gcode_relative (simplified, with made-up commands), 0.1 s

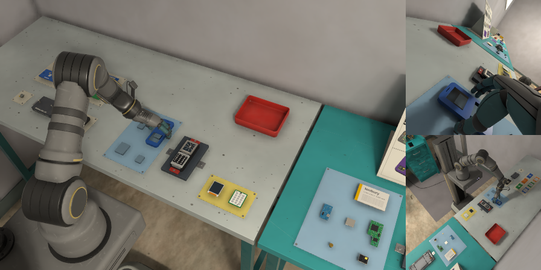R 486 77 19, 21 -3 -98, -1 -100 2, 61, tips 12 3 105, 18 76 106, 4 76 105. Base. Camera -122 -498 962, 53 36 -77, 49 -87 -7

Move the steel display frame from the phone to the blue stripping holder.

G91 G1 X0.0 Y0.0 Z7.3 A0.0 B0.0 C0.0 S60.6
